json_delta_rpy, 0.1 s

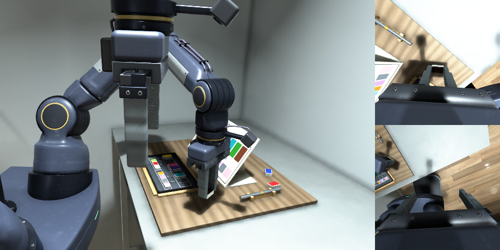R 340 -201 287, 0 0 -100, 0 -100 0, 110. L 448 45 66, 0 0 -100, -59 -81 0, 29. Base. Camera 385 -518 406, 2 95 -31, 100 -1 4

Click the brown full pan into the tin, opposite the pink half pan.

{"left": {"position": {"x": -6.2, "y": 11.3, "z": 0.4}, "rotation": {"roll": 0.0, "pitch": 0.0, "yaw": -4.7}, "grip": 0.01}}
